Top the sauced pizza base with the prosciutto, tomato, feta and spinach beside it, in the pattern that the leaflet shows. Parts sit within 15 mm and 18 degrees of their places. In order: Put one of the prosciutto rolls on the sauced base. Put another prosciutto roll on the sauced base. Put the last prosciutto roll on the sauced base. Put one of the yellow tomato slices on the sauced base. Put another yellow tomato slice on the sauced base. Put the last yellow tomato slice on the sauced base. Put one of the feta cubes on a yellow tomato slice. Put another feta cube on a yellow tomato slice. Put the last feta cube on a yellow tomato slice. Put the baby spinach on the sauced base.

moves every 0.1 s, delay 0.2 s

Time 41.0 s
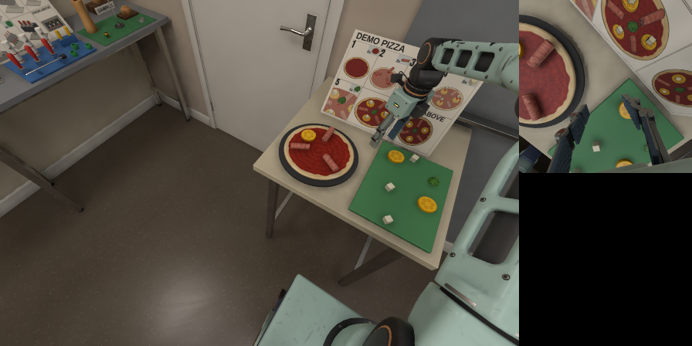C555 R611645381499600500589501545070e595545300

R521510493
R509504498
hold
hold
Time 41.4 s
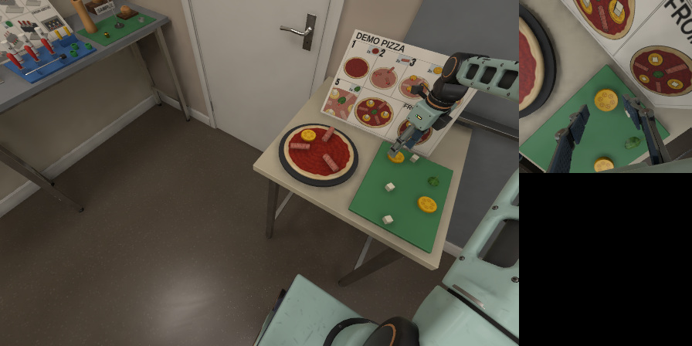C555 R622649377499600500589501546070e600549298

R500500500
hold
R500504500
R499509500
R498514500
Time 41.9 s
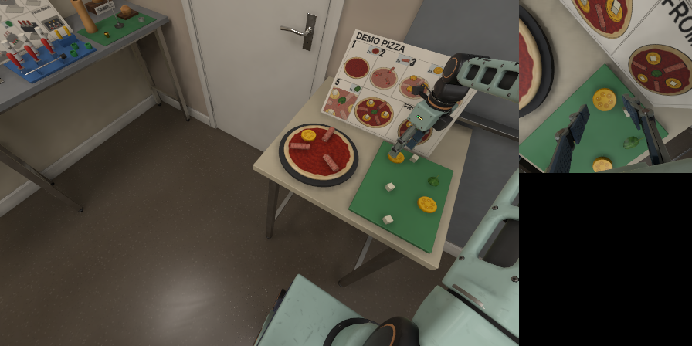C555 R623650377500600500589500546070e600549299

R499515500500499500500
R500513500
R500509500
R500505500
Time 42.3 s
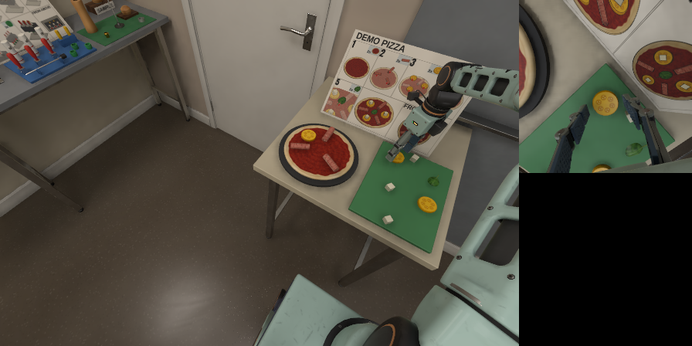C555 R622656377500600500589500547070e601552300

hold
hold
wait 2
R500500500500500500478
hold
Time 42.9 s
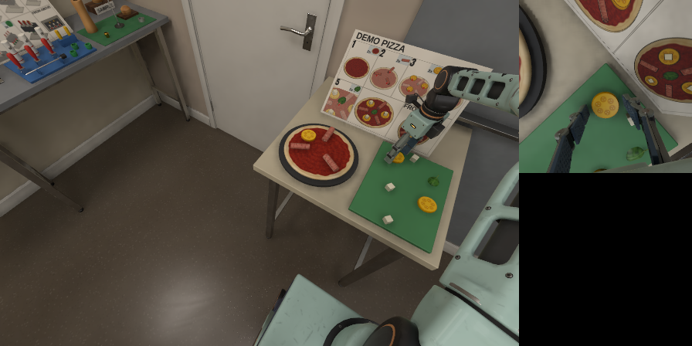C555 R622657377500600500589500547070e601552300

hold
hold
hold
hold
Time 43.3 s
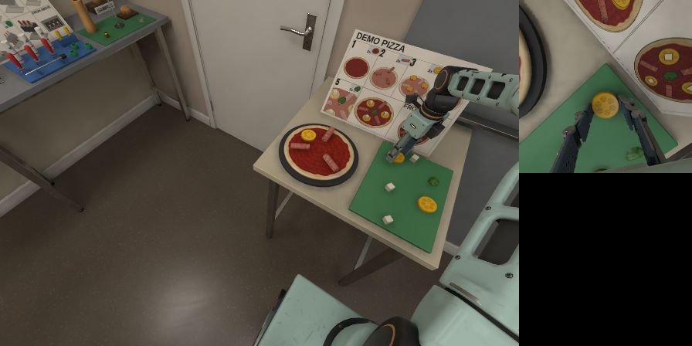C555 R622657377500600500589500547051e601552300

hold
hold
hold
hold
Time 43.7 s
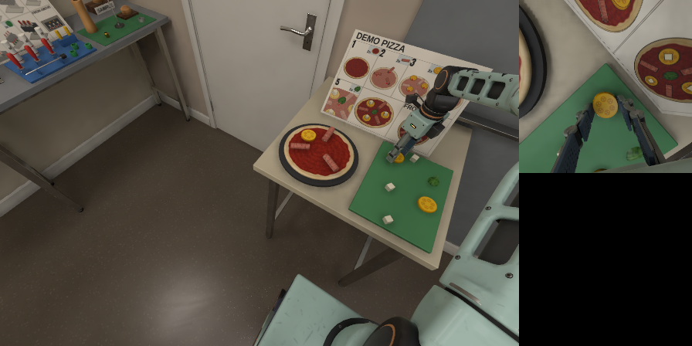C555 R622657377500600500589500547049e601552300

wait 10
R500496500
R500490500
R500483500
R500478501
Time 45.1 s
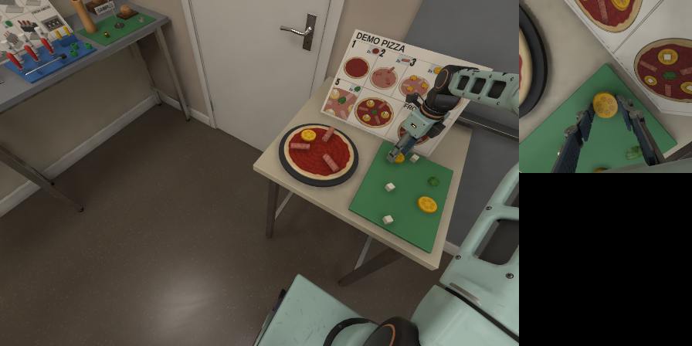C555 R622655377500600500589500547048e600551300

R500480500
R500485500
R500492500
hold
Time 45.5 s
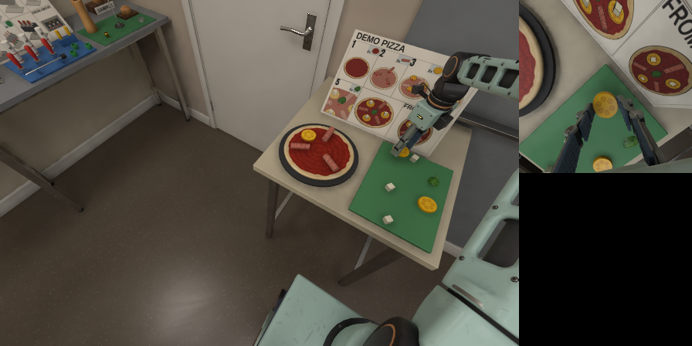C555 R622647377500600500589500546048e599547298

hold
hold
R496499500500501500500
R490498501500503500500
R476494503500508500500
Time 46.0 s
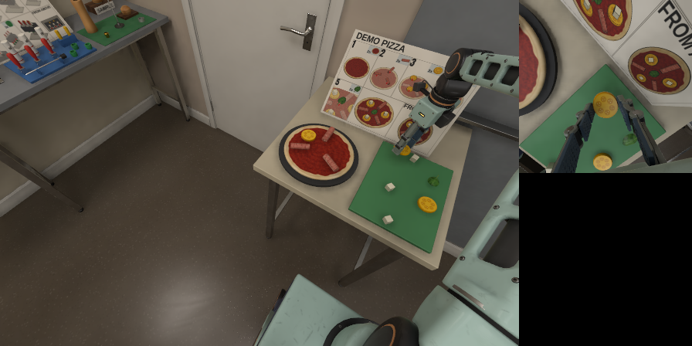C555 R622646377500600500589500546048e599547298

R462491504499513500500
R449491505499517499500
R442493506500520499500e475482506
R441498506500521500500
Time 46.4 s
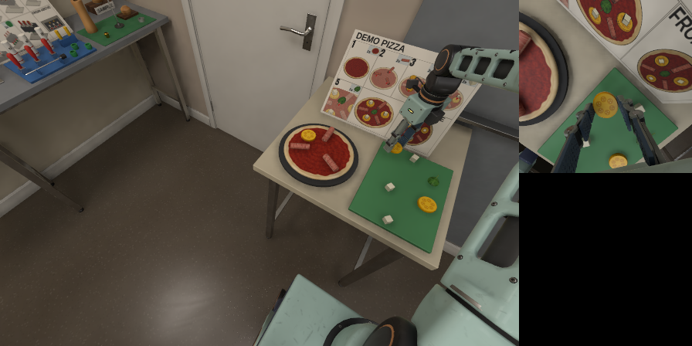C555 R609644379500600500594500533048e592540300

R442502506500520500500
R446505506499518500500
R455507505500515501500
R472510502500510501500
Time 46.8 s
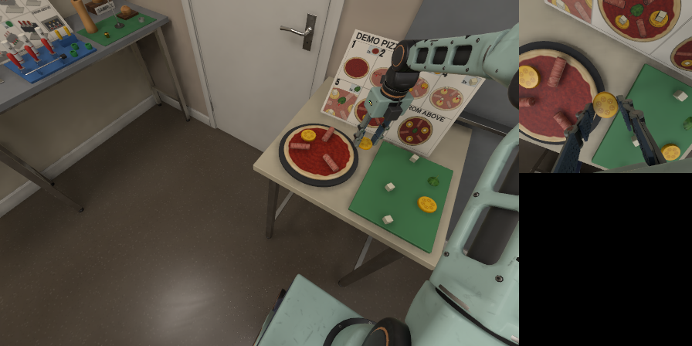C555 R584643382501600500600499503048e580536304

R485513501500505500500
R494517500500502500500
R498519500
R501515500
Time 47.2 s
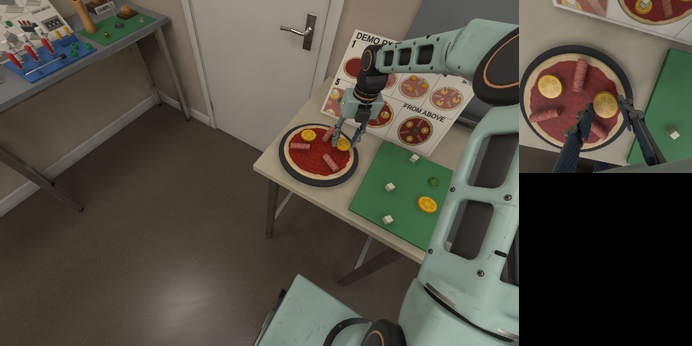C555 R573648383501600500600499490048e576537307

R501510500
R500506500
hold
hold
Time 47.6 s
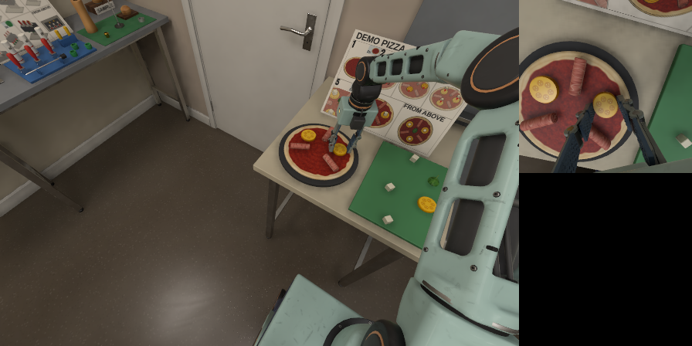C555 R573654383500600500600500490048e576540309

R500500500500500500521
hold
hold
hold
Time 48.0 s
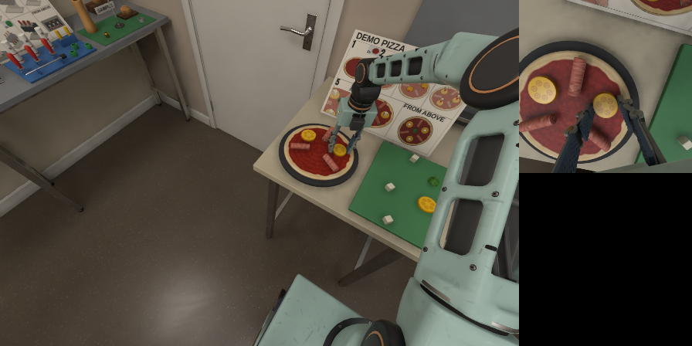C555 R573654383500600500600500490054e576540309

hold
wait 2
R500497500
R501492500
R503482498
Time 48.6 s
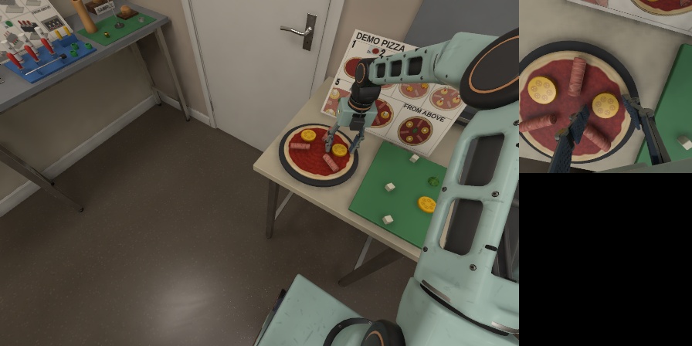C555 R573654383500600500600500490070e576539308

R508474494
R518473484
R529478474
R540487466500501501500
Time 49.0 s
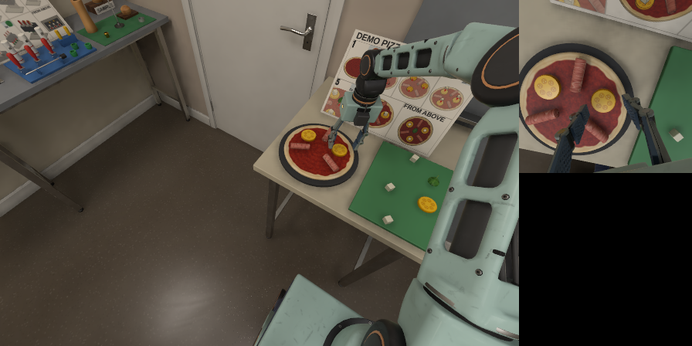C555 R575646381500600500600500490070e577533303

R544495461
R546499459e522486470
R546500459e521489471
R546500460499501500500e518491473
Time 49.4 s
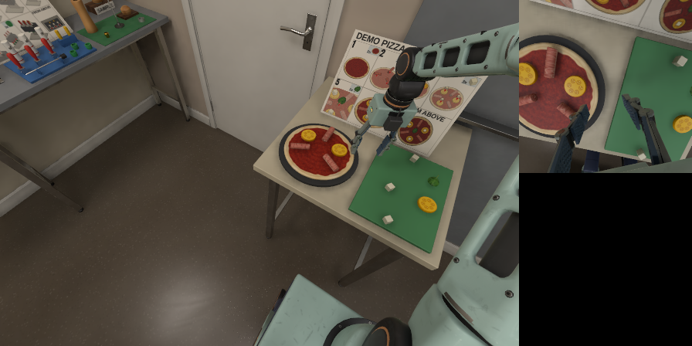C555 R592641366500600501599500489070e585525290

R547501459e517493473
R547505459
R545510460
R540515464500501500500
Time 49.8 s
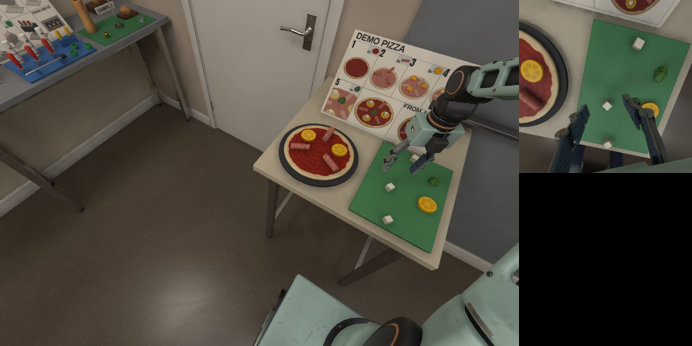C555 R613642348500600500599500489070e593521278

R534516470
R523513480
R511507491
R504503497
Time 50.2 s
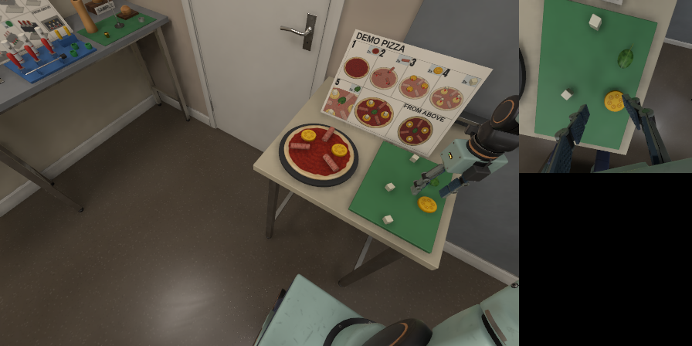C555 R629648333499600500599501488070e600523271

hold
hold
hold
R500506500
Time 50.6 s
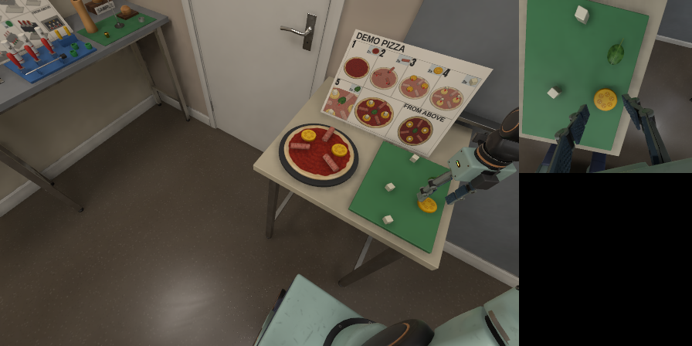C555 R631649331500600500599500488070e600524271

R499513499
R499517499
R500516500
R500512500
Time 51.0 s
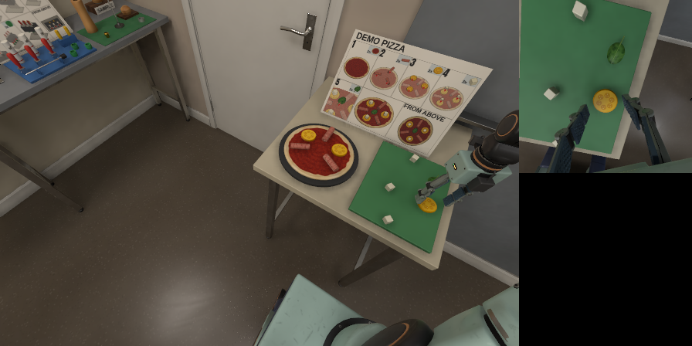C555 R631654331500600500599500488070e602526273

R500507500
hold
R500501500
hold
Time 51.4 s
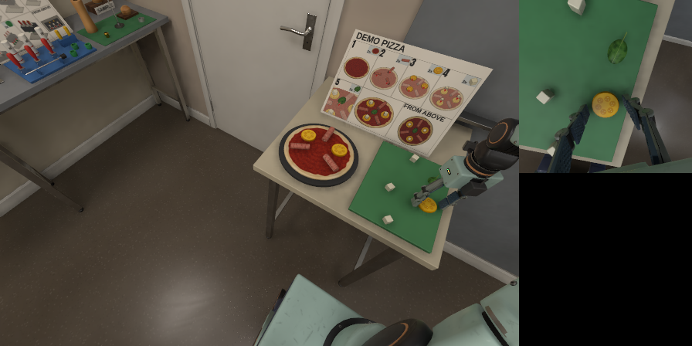C555 R631657331500600500599500488070e603527274

hold
R500500500500500500478
hold
hold
hold
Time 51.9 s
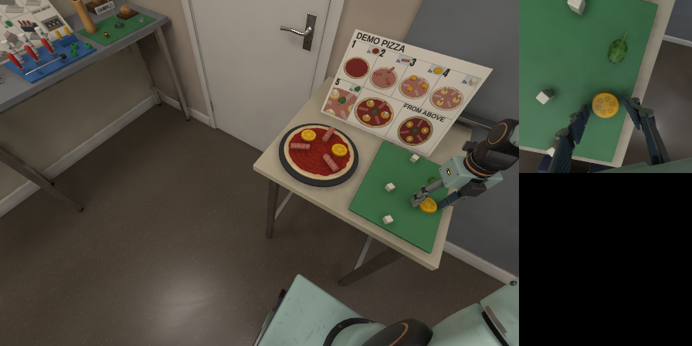C555 R631657331500600500599500488062e603527274

hold
hold
hold
hold
